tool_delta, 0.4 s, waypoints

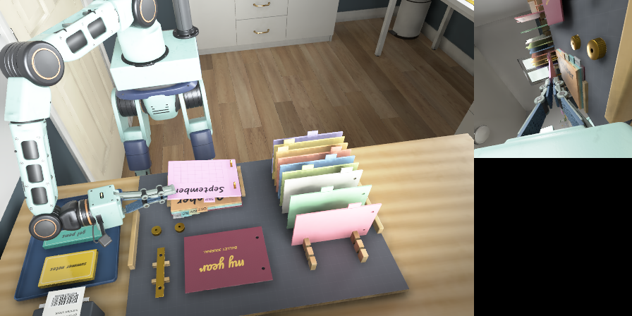R -209 658 518, 92 12 37, -13 99 -2, 4. Base. Camera 745, -3 72 69, 100 5 0

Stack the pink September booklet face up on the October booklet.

R499516503496500501527
